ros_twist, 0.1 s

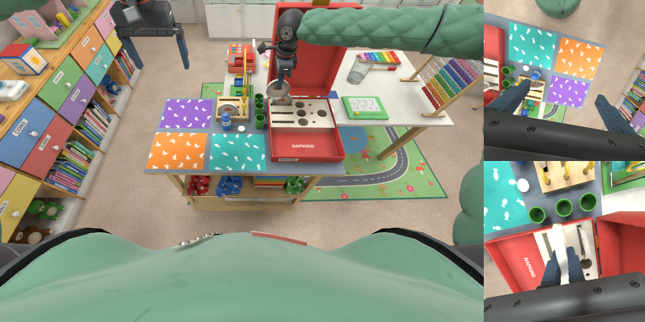R 764 -148 950, 0 1 -100, 100 -1 0, 12. L 578 203 1162, 0 0 -100, 0 100 0, 110. Base. Head 0 60. Camera 130 1 1451, 49 0 -87, 0 -100 0

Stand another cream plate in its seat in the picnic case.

right_twist: {linear: {x: -0.023, y: -0.112, z: -0.071}, angular: {x: 0.00, y: 0.00, z: 0.00}}
right_gripper: {position: 0.009}
left_twist: {linear: {x: -0.001, y: -0.004, z: 0.001}, angular: {x: 0.00, y: 0.00, z: 0.00}}
left_gripper: {position: 0.110}
cmd_vel: {linear: {x: 0.000, y: 0.000}, angular: {z: 0.00}}
head: {pan: 0.00, tilt: 0.00}
